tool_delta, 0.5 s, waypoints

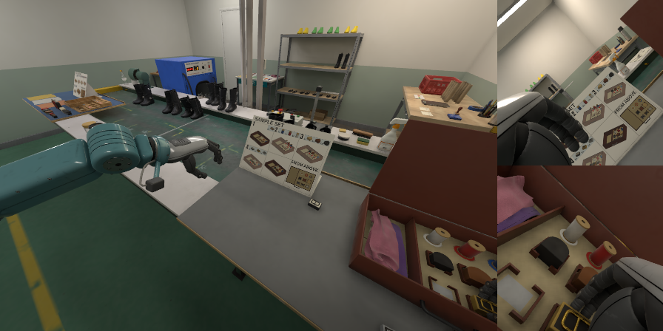R 600 527 115, 1 100 3, 59 -3 81, 30, tips 15 25 124, 21 70 125, 4 71 125. L -108 287 372, 28 91 31, -62 42 -66, 41, tips 15 -19 124, 21 -75 125, 4 -75 125. Base. Head 0 37. Camera 592, 0 60 80, 100 0 0

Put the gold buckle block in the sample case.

R498500501501512501485t501514497i500491498m500496499 L500500500500500500501t500499500i500501500m500500500 B500500500 E500500
